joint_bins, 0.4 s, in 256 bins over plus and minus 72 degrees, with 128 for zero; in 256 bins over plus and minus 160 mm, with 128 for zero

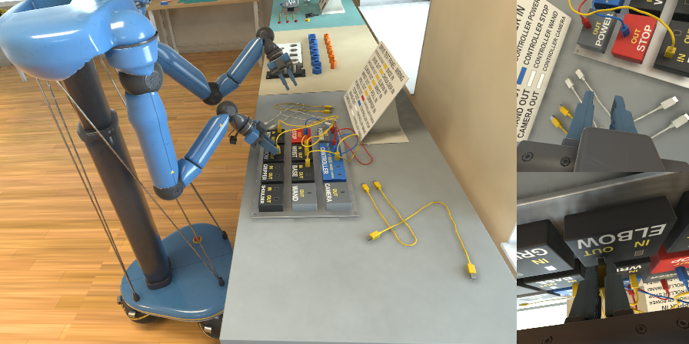R joints -32 -9 131 -33 -91 42, 453 -126 71, 65 -23 -73, 34 94 0, 12. L joints 5 32 101 37 -112 -89, 618 140 181, 27 -54 -80, -91 12 -40, 25. Torso joints 617. Base. Camera 153 -1199 807, 17 78 -60, 96 -27 -9

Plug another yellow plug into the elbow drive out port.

128 128 129 128 126 128 0 128 128 129 128 128 128 67 128 128 128 128
